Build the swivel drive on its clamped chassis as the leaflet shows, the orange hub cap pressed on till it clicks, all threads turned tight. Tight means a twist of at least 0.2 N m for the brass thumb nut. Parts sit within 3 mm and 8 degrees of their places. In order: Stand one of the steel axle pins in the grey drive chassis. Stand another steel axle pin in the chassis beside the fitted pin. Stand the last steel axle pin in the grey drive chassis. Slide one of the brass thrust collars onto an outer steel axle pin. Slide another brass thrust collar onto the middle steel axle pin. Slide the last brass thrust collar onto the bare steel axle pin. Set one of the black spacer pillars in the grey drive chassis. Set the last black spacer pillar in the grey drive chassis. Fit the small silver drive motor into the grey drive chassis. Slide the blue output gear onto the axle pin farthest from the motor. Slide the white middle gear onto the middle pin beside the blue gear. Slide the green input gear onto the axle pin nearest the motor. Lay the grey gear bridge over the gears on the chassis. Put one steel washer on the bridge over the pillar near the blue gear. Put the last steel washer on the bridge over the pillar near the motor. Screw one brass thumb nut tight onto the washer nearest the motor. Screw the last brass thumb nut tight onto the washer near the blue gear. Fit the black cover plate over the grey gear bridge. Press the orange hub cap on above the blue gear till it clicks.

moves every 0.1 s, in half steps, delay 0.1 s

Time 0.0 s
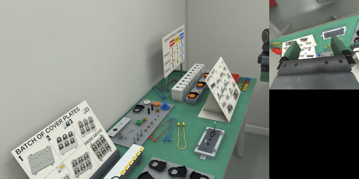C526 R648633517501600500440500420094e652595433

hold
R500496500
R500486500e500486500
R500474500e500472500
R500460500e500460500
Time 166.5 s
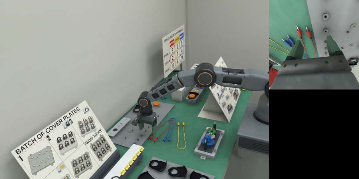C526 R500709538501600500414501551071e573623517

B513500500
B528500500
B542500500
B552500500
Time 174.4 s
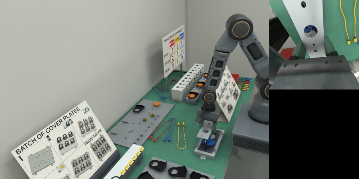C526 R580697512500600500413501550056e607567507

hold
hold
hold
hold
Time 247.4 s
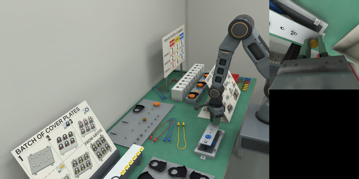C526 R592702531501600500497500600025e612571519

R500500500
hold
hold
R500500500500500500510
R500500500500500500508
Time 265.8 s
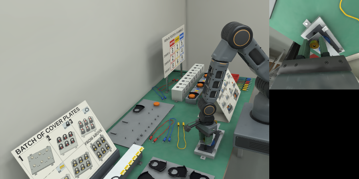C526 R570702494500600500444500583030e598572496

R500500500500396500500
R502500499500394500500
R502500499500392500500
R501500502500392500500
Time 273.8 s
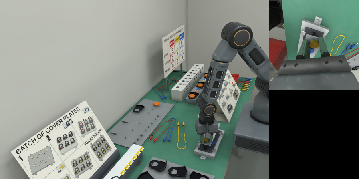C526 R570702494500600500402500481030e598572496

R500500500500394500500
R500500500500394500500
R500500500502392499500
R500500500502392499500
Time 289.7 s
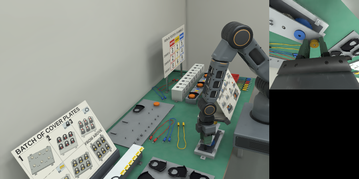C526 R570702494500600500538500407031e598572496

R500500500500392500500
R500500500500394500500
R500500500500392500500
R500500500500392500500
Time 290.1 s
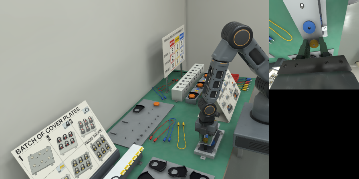C526 R570702494500600500592500461031e598572496

R500500500500392500500
R500500500500394500500
R500500500500400500500
R500500500500436500500
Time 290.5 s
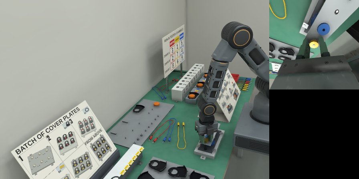C526 R570702494500600500594500535031e598572496

hold
R500500500500496500500
R500500500500500500470
hold
hold
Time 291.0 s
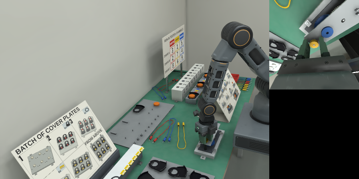C526 R570702494500600500589500546031e598572496

hold
hold
hold
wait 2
R501500502500546500500
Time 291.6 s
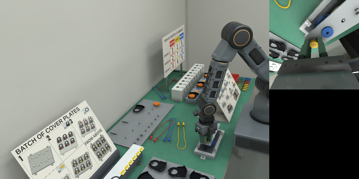C526 R570702494500600500589500546024e598572496

R501500502500590500500
R501500502500610500500
R501500502500612500500
R501500502500612500500
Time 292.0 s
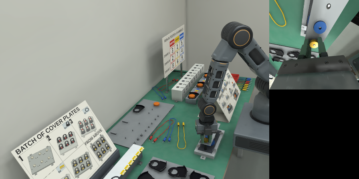C526 R570702494500600500597500476024e598572496

R501500502500612500500
R501500502500612500500
R501500502500614500500
R501500502500612500500
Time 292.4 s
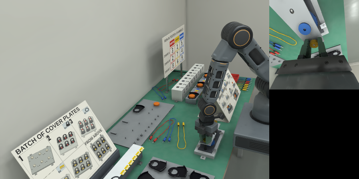C526 R570702494500600500549500413024e598572496

R501500502500612500500
R501498502500612500500
R501498502500612500500
R501498502500612500500
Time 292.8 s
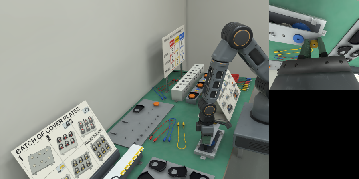C526 R570702494500600500470500405024e598572496

R501498502500612500500
R501498502500612500500
R501498502500612500500
R501498502500612500500
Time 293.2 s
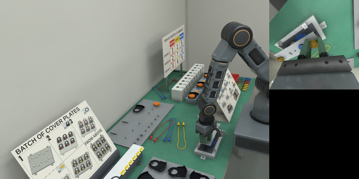C526 R570702494500600500410501456024e598572496

R501498502500606500500
R501498502500568500500
R500500500500528500500
hold
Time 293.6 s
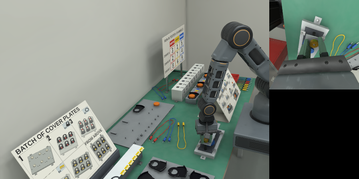C526 R570702495500600500400500504025e598572496

hold
R500500500500534500500
R500500500500570500500
R500500500500584500500
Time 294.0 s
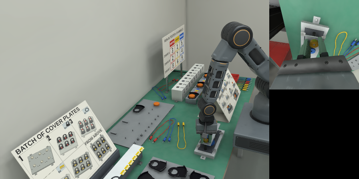C526 R570702495501600500404500528025e598572496

R500500500500584500500
R500500500500584500500
R500500500500580500500
R500500500500550500500
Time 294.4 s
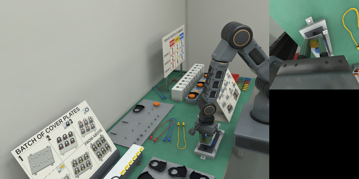C526 R570702494501600500437500578026e598572496

R500500500500520500500
hold
hold
R500500500500500500510
R500500500500500500507
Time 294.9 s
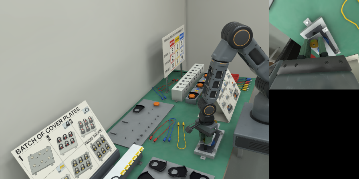C526 R570702494501600500444500583025e598572496

hold
hold
hold
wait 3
R500486503
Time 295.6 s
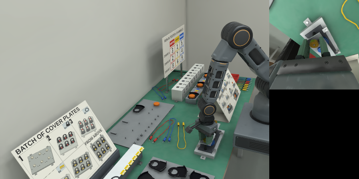C526 R570702494501600500444500583032e598572496

R498472507500498500540
R487464522500494500500
R474468542500492500500
R460486566500490500500
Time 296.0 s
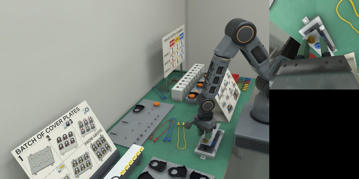C526 R567696499500600500441500581042e603569499

R452504582500488500500
R448512590500486500500
R448514590501488502500
R448514590501490502500
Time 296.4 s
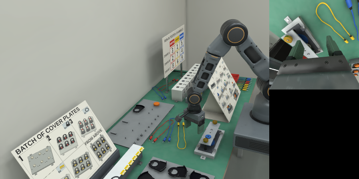C526 R557697517500600500434500575072e598573509

R447514593502490499500
R446514591502490499500
R448514590501490502500
R448514590501490502500
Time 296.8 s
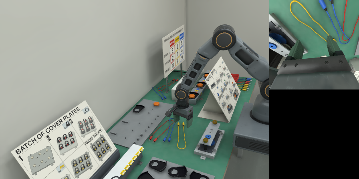C526 R546700537501600500429501570072e592581519

R448514590501490502500
R445514590501490502500
R445512590500490500500
R446514591500490500500
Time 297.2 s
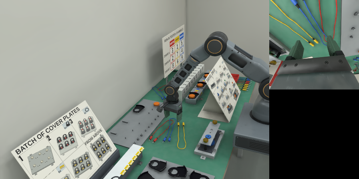C526 R535703556501600500424501565072e587592529

R448514590501490502500
R448514587501490502500
R452512582501488502500
R456512574501488502500
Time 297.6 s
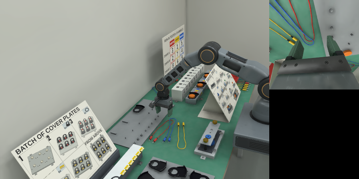C526 R525706575500600500419500558072e583607538

R463512563500490500500
R471522547502492499500
R480530530503494500500
R489530516501496502500
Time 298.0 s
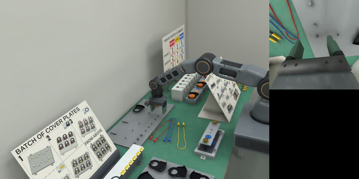C526 R519710586501600500415501553072e580622543

R495522506
R498514501
hold
hold
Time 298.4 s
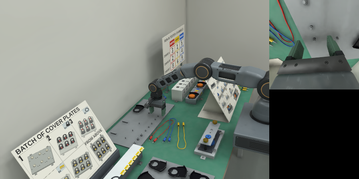C526 R518713587500600500415500553072e580626543

hold
B501500500
B508500500
B522500500
B537500500
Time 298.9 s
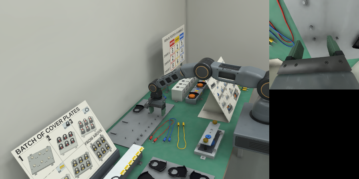C526 R516713587500600500415500553072e577626545

B549500500
B556500501
B558500501
B554500501
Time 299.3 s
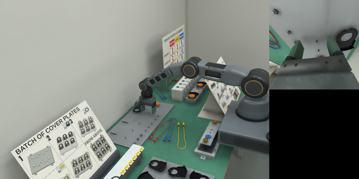C526 R498713598500600500415500552072e557626556

B545500500
B533500500
B517500500
hold
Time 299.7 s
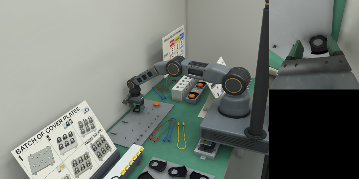C526 R482714607501600500415500552072e544626564

hold
hold
hold
hold
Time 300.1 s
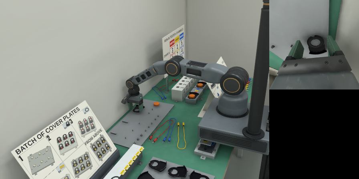C526 R482713607500600500415500552072e545626564

hold
hold
R500502503500498500500
R498504504500496500500
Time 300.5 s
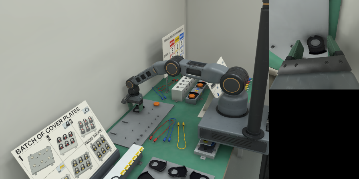C526 R482713607500600500415500552072e545626564

R498512504
R498520501
R500520500
R500518500
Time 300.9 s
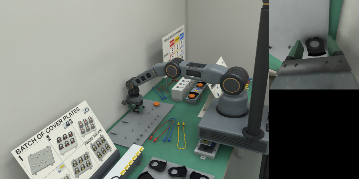C526 R482717607500600500414500551072e544630564

R500510500
hold
hold
R500500500500500500474
hold
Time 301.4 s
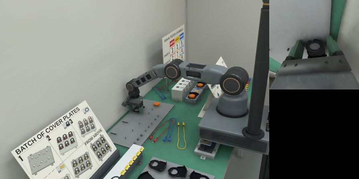C526 R482718607500600500414500551072e544631564

hold
hold
hold
hold
hold
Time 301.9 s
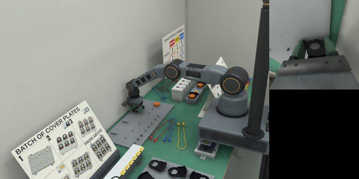C526 R482718607500600500414500551057e544631564

hold
R500486500
R500470500
R504450492
R511438482
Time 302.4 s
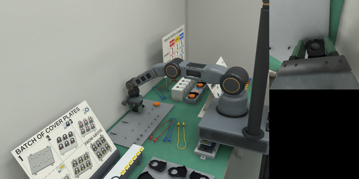C526 R482714607500600500414500551057e545625564

R527438459
R545450436
R555468421
R559480413
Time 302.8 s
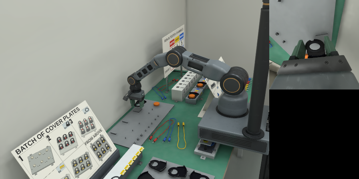C526 R489703597500600501414500551057e548603558

R561488411
R561488411
R562488410
R561488411
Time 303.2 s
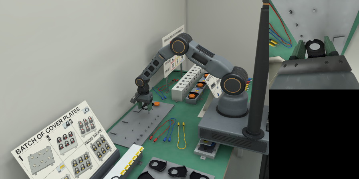C526 R501700578500600501414500551057e554588548

R561488411
R561488411
R561488411
R559488413
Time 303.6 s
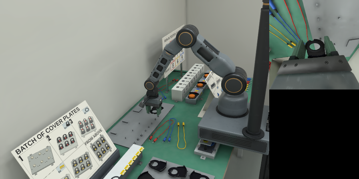C526 R514697559500600501414500551057e560577539

R559488413
R559488413499498498500
R559488415
R555488421
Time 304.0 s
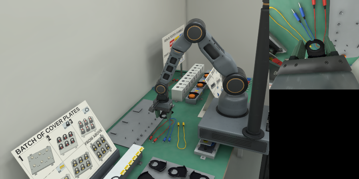C526 R526694540500600501413500550057e567570529

R550490427
R543494437
R533502450
R525508464
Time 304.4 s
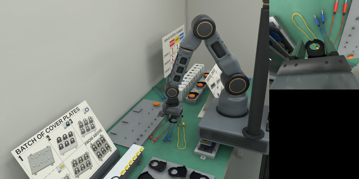C526 R536693526500600501413500550057e572566522

R513516478
R504518492
R500514500
hold
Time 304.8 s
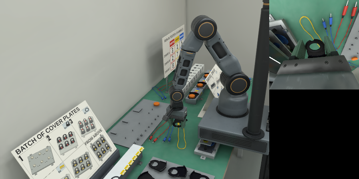C526 R539696522501600500413500550057e570568521

hold
hold
B499500500
B492500500
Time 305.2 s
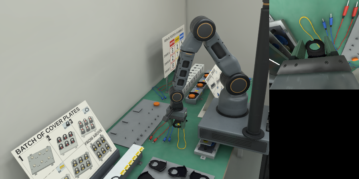C526 R539696522501600500413500550057e570568521

B478500499
R503498498 B462500498
B450500498
B444500498
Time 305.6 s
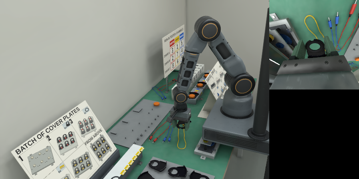C526 R548696516501600500414501550057e582568514

B443500497
B447500497
B455500497
B468500498
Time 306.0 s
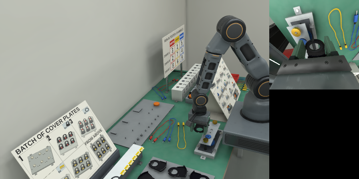C526 R569696505500600500414500551057e602568503

B483500499
hold
hold
hold
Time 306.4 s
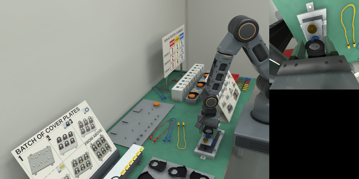C526 R574696502500600500414500551057e605568501

hold
hold
hold
hold
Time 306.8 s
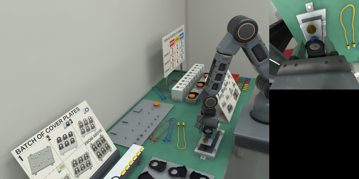C526 R574696502501600500414500551057e605568501

hold
hold
R500514500
R502526499
R502530499
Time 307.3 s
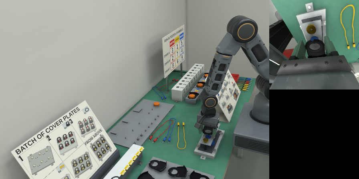C526 R574698502501600500414501551057e602569501

R502526499
R500520500
R500514500
R500512500
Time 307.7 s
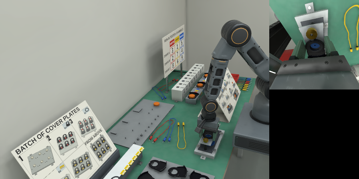C526 R574703502501600500414500551057e598572501

R501512502
hold
hold
R500498500
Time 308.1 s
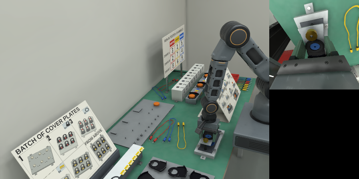C526 R574704502499600500414499551057e598573500

R501490502499500498500
R501486502500500500500
R500486500
hold
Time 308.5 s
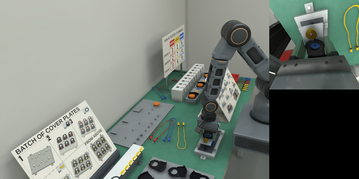C526 R575702502500600500414500551057e600571501

hold
hold
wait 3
R501502502500498500500
R501506502
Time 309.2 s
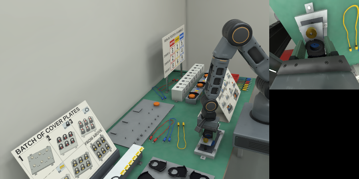C526 R574702502500600500414500550057e600571501

R500510500
R500512500
R500508500
R500504500
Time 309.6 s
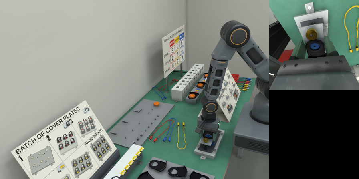C526 R574704502500600500413500550057e598572501

hold
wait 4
R500504500
R500508500
hold
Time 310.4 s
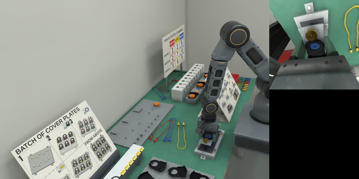C526 R574704502499600500414499550057e598573501

hold
hold
R500502500500500500510
R500502500499500498507
